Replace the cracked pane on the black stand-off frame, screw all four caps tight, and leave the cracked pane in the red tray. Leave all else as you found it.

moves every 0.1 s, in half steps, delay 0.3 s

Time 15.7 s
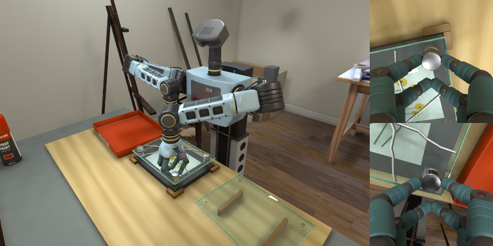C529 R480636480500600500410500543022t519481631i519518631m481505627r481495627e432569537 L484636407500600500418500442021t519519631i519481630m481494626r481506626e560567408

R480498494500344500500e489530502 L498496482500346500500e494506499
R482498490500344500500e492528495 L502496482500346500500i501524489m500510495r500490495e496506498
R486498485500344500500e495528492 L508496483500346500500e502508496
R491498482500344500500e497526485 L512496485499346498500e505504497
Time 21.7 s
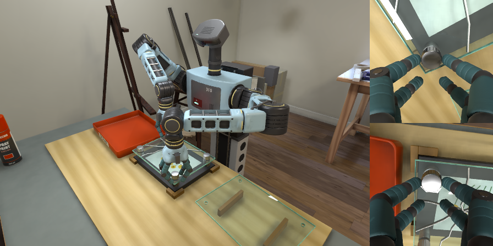C529 R475636472499600500575501433027t519479631i519522632m481519631r481483631e449546536 L487636400500600500597500523027t519522631i519478631m481481631r481519631e564581402

R515498497500410500500t500518493i500473488m500479489r500521489 L514498510500412500500t500484494i500524490m500521490r500479490
R519498497500380500500t500519493i500473488m500485493r500515493 L517498515500382500500t500484493i500525489m500520490r500480490
R523498499500360500500t500518493r500512494 L517498520500362500500t500483494i500526489m500514493r500486493e511488502
R524498504500352500500e475536487 L515498524500352500500
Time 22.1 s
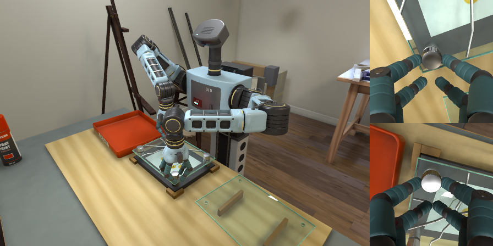C529 R476636472499600500586501449022t519481631i519519631m481507626r481495626e448547535 L488636400500600500591500541023t519520631i519480631m481489629r481511629e565581402

R525498510500348500500 L510498527500348500500
R523498514500348500500 L506496527500346500500
R521498517500348500500 L499498527500346500500
R517498522500348500500 L496498527500346500500
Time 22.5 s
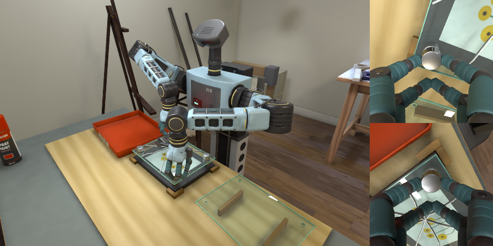C529 R480636471499600500597501523022t519481631i519519631m481507627r481496627e444553533 L490636402500600500538500592021t519519630i519481631m481494627r481505627e567580402

R512498526500346500500 L490498525500346500500e483488504
R507498526501346502500 L486498523500346500500e480482506
R501498528501346502500 L481498519500346500500e478480507
R497498528501348502500 L479498516500348500500e474482507
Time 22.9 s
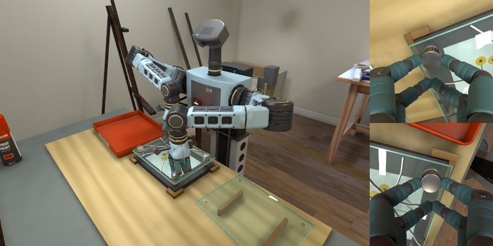C529 R483636473500600499547501588022t519481631i519519631m481507627r481496627e439559533 L490636406500600500455500589021t519519630i519481631m481494627r481505627e567579403

R490498525502348499500 L478498510500348500500e474484507
R486498523502348499500 L477498505500348500500e474486507
R484498520500346500500 L478498500498346501500e474488507
R480498517500346500500 L478498495498346501500e475486509
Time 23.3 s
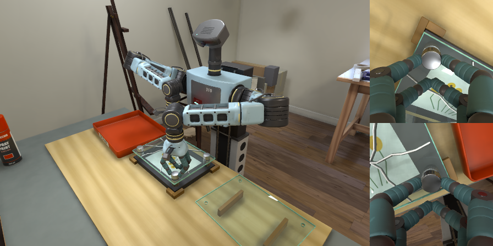C529 R483636477499600500464500593022t519481631i519519631m481507627r481496627e435565534 L487636409500600500403500525021t519519630i519481631m481494627r481505627e564576404

R479498511501346502500e482530516 L482498490498346501500e477486508
R477498505501346502500e484528513 L484498486500346500500e479486509
R477498501500346500500e487528509 L489498483500348500500e484486508
R478498495500346500500e487530506 L492496481500346500500
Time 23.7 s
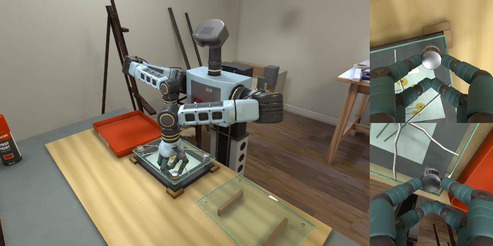C529 R480636480500600500406500534022t519481631i519519631m481507627r481496627e431570537 L483636408500600500417500444021t519519630i519481631m481494627r481505627e560574405

R480498491500346500500e491528501 L499498479498346501500
R482498488500346500500e494528494 L503498479498346501500
R486498483500346500500e496524491 L509498480498348501500
R491498479500346500500 L512498482500348500500
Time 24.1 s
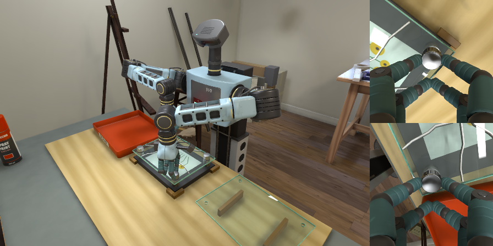C529 R476636480500600500413500451022t519481631i519519631m481507627r481496627e429575539 L482636405501600500488500401021t519519631i519481631m481494627r481505627e558571406

R496498479500346500500 L516496485500348500500
R501498480500354500500 L518498488500354500500
R503498486500394500500 L516498495500394500500
L511498498500438500500
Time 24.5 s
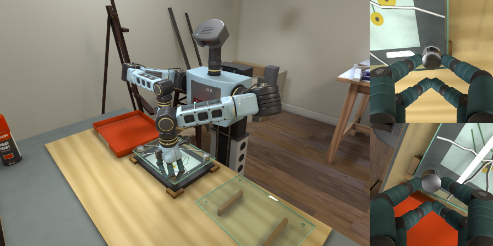C529 R474635477500600500480500402022t519481631i519519631m481507627r481496627e428579538 L483636401500600500567500426021t519519631i519481631m481494627r481505627e558569407

hold
hold
hold
hold
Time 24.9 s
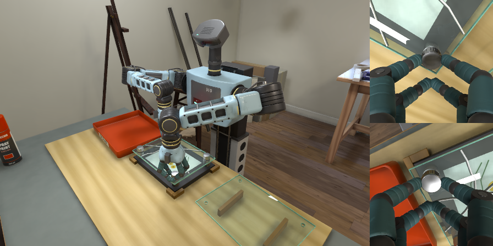C529 R474635474500600500535500406022t519481631i519519631m481507627r481496627e428582535 L485636400500600501596500473021t519519631i519481631m481494627r481505627e560567407

hold
Rt500509497i500486495m500494497r500506497 L499498503498502501500t500491497i500514495m500507497r500494497
R500500504500506500500t500499500i500499500m500501500r500501500 L499498503498508501500t499500500i500499500m500501500r500501500
R500500504500520500500t500498500i500502500m500502500r500498500 L496498505498522501500t500502500i500498500m500498500r500502500
R498500508500542500500t500496500i500504500m500504500r500496500 L494498506497542499500t500504500i500496500m500496500r500504500
R500500514500578500500t500493500i500507500m500510502r500487502e499486513 L489498509499578498500t500507500i500494500m500488502r500512502e486504500
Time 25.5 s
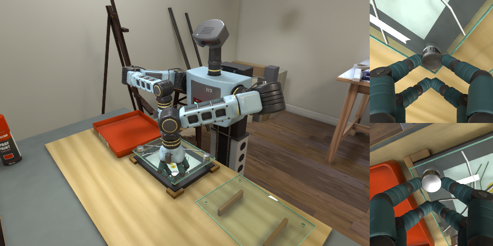C529 R474635474500600500536500407022t519481631i519519631m481507627r481495627e428582535 L485636400500600500597500474022t519519631i519481631m481494627r481505627e560567407

R500498522500614500500t500493500m500513503r500485503e499480517 L485498514499612498500t500507500i500494500m500486503r500514503e483508499
R505498526500638500500t500498500i500503500m500513503r500485503e500476519 L486498519500638500500t500503500i500497500m500486503r500513503e486512497
R507498526498650501500m500509502r500490502e501478516 L488500522500650500500t500499500r500509502
R515498524498654501500m500506501r500494501e503476512 L492500524500654500500m500494501r500506501
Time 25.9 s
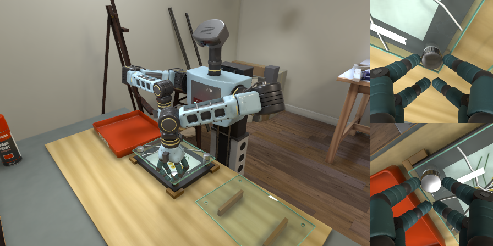C529 R474636475500600500516500401031t519477631i519523631m481511627r481491627e428582536 L484635400500600499589500455030t519524631i519477631m481490627r481510627e559568407

R517500520500656500500i500499500r500496501e504478507 L496500527499654498500r500504501
R521500515499656498500e508474502 L500498526499654498500
R524500511499656498500e511472498 L507498526499654498500
R526498507500656500500e513468491 L514498525500656500500
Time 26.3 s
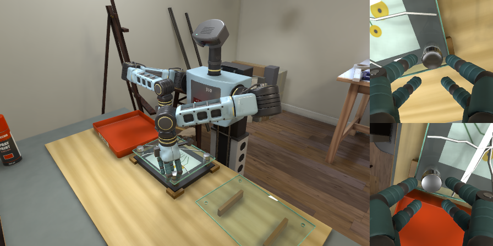C529 R475635478499600500441499419036t519474631i519527631m481524630r481477630e428578538 L482635403500600500530500405036t518526631i519474631m481477630r481523630e558570407

R525498503500656500500e516468487 L517498522500656500500
R524498496500656500500e519468485 L521500517500656500500
R522500490498656501500e519466485 L522500512499654498500
R520500487500656500500e523466480 L524500508499654498500
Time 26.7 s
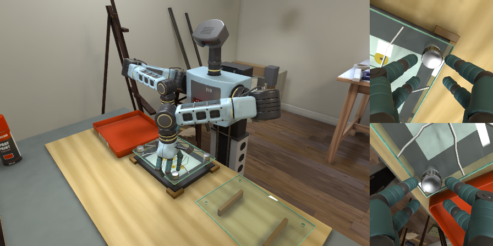C529 R478635480500600500400500493035t519474631i519526631m481525631r481475631e429573538 L482635407500600499447499415036t518526631i519474631m481475630r481525631e558572406

R515500483498656501500 L525498503499654498500
R511498481500656500500 L525498498499656498500
R506498477498656501500 L523498492501656497500
R500498478498656501500e527466487 L521498489501656497500
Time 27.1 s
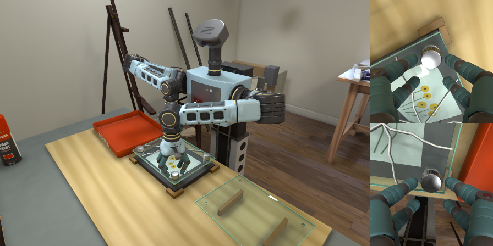C529 R482635479500600500430500571035t519474631i519526631m481525631r481474631e433567536 L485635409500600499401500485036t518526631i519474631m481475630r481525631e562574404

R496500479498656501500e528464491 L518500484501656497500e516514495
R490498480497656499500e528464496 L512498482500654500500e512510497
R486498483497656499500e527466497 L509500480500654500500e508510497
R482498488500656500500e525466503 L503498479500654500500e501510497
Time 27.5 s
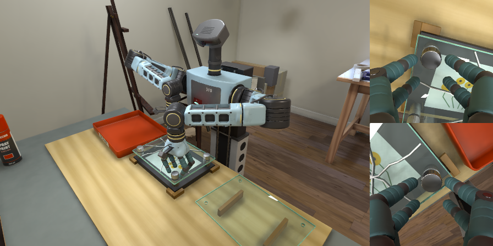C529 R483635475499600500510500600035t519474631i519526631m481525631r481474631e437562533 L489635408500600499425501566036t518526631i519474631m481475631r481525631e565577403

R478500493500656500500e527466504 L498498478499656498500e496510498
R476500496500656500500e527464509 L491498479499656498500e489510498
R475498502498656501500 L486498483499656498500e484510498
R476498506498656501500 L484500486500656500500e480508499
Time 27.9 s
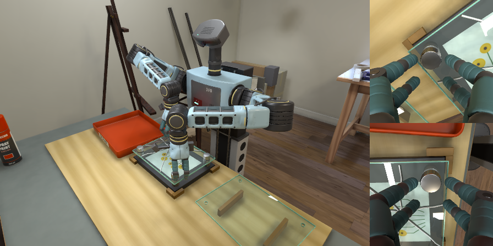C529 R481635472499600500582500557035t519474631i519526631m481525631r481474631e441556533 L491635404500600500501500600036t518526631i519474631m481475631r481525631e567579403

R478498510498648501500 L482498490500648500500
R485498510500606500500 L487500494500608500500
R493498507500560500500 L492498498
hold
